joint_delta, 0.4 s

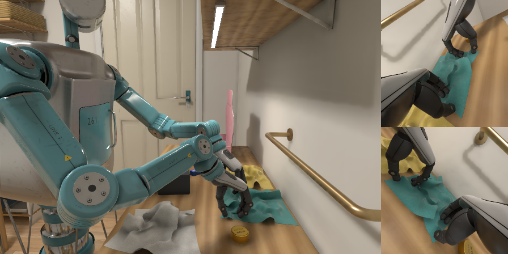R joints 48 20 -54 93 15 -73 46, 561 -81 16, 2 1 -100, 99 15 2, 27, tips 15 26 124, 21 68 125, 4 67 125. L joints 49 20 -50 85 35 -61 10, 572 69 15, 2 -1 -100, -82 58 -2, 25, tips 15 -25 125, 21 -65 126, 4 -65 126. Torso joints 261. Base. Camera 480 -686 378, -6 98 -19, 100 6 0

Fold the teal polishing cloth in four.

R499500499498498503500486t500508500i500494500m500492500 L499499500497499504500483t500492500i500510500m500510500
